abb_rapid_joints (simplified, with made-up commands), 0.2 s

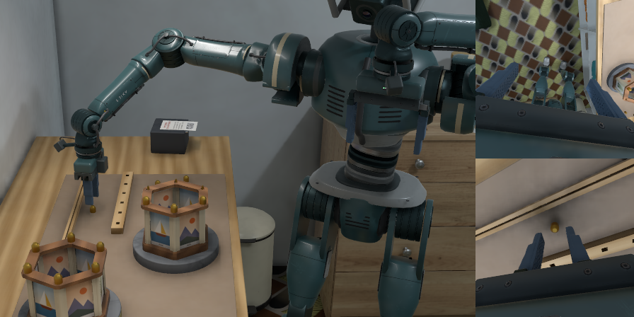R joints 42 96 -76 75 -75 59 -129, 275 -662 56, 0 0 -100, -96 -26 0, 36. L joints 132 21 -112 73 -51 97 -133, 486 113 439, 0 0 -100, 0 -100 0, 110. Torso joints 477. Base. Camera 1663 298 934, -84 -33 -42, -38 93 2
T_ROB_R: MoveAbsJ [42.4,95.9,-76.2,75.4,-75.5,58.9,-129.3], v10, fine, tool0;
T_ROB_R: g_MoveTo 35.9;
T_ROB_L: MoveAbsJ [132.4,20.6,-111.9,73.2,-51.3,97.3,-132.5], v10, fine, tool0;
T_ROB_L: g_MoveTo 110.0;
Set_torso [476.8];
Set_base [0.0,0.0,0.0];

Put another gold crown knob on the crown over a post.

T_ROB_R: MoveAbsJ [42.2,95.6,-76.3,75.2,-75.6,58.4,-129.2], v20, fine, tool0;
Set_base [0.1,0.1,0.0];
